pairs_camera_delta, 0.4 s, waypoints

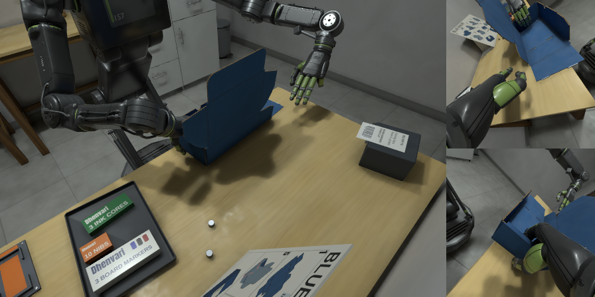R -102 -6 759, 11 69 72, 62 -61 49, 30, tips 15 25 124, 21 70 125, 4 69 125, -12 65 121, -28 68 109. L 288 -199 902, 5 72 69, 55 -60 58, 47, tips 51 -87 76, 27 -145 95, 4 -153 102, -17 -145 97, -16 -38 56. Base. Camera 1327, -5 -72 -70

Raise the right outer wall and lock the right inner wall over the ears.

R: position x=+0 y=-1 z=-1 rotation rx=+0.1 ry=-0.6 rz=-0.3 thumb thumb_x=+0 thumb_y=+0 thumb_z=+0 index index_x=+0 index_y=+0 index_z=+0 middle middle_x=+0 middle_y=+0 middle_z=+0 ring ring_x=-1 ring_y=+5 ring_z=+0 little little_x=+0 little_y=+3 little_z=+0 | L: position x=+0 y=+0 z=+0 rotation rx=+0.1 ry=-0.3 rz=+0.0 thumb thumb_x=+0 thumb_y=+0 thumb_z=+0 index index_x=+0 index_y=+0 index_z=+0 middle middle_x=+0 middle_y=+0 middle_z=+0 ring ring_x=+0 ring_y=+0 ring_z=+0 little little_x=-1 little_y=-1 little_z=-1 | base forward=+0 left=+0 turn_left=+0.0
